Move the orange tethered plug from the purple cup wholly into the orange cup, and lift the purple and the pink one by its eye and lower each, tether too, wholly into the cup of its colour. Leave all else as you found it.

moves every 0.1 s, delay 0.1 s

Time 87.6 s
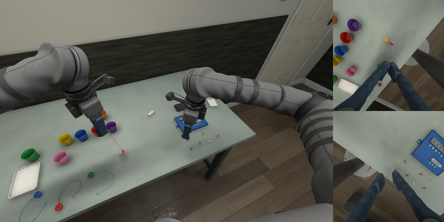C546 R525622335497600500528501596020e607569318 L439598322500600501575500433000e368557282

R530497501500491496500 L432493498e467500454
L422499497e466502447
R506499500 L415500497
L412501497
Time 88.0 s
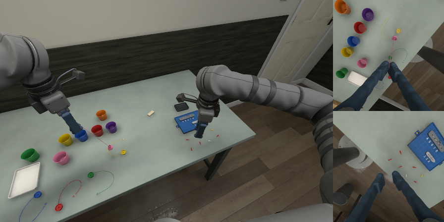C546 R532621335500600500520500598020e612568315 L415596321501600500574500433000e357557265

L416500497
L423500497
L435500498
L445500498
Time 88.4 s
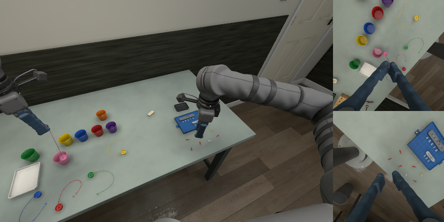C546 R532621335500600500520500598020e612568315 L391596320501600500574499433000e351557252

L457501499
L467500499
L479500499
hold
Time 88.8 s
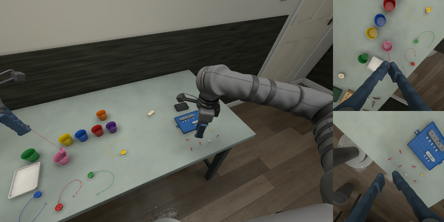C546 R532621335500600500520500598020e612568315 L376596319500600500574500433000e349557244

L496500500
hold
hold
hold
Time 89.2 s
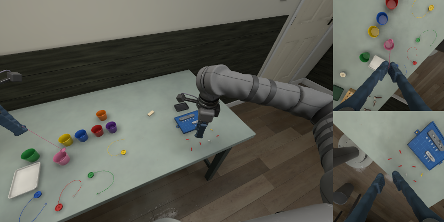C546 R532621335500600500520500598020e612568315 L375596319500600500575500433000e349557244

hold
hold
hold
hold
